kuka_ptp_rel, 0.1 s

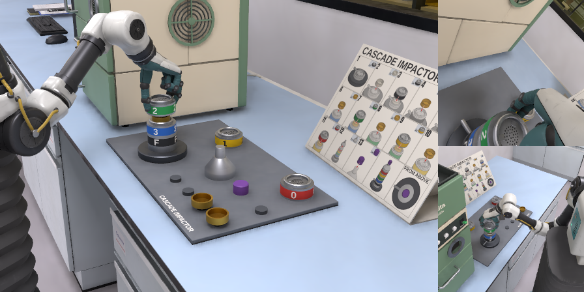R joints 7 4 119 -1 -89 7, 449 -257 147, 1 0 -100, 99 -12 1, 64, tips 15 8 124, 24 87 125, 6 88 125, -10 42 56, -22 42 51. Torso joints 417. Base. Camera -551 -1095 581, 77 51 -39, 56 -83 0

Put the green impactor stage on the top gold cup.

PTP_REL {A1 0.35, A2 0.30, A3 -0.40, A4 0.51, A5 -0.64, A6 0.27}
GRIP(49.4)
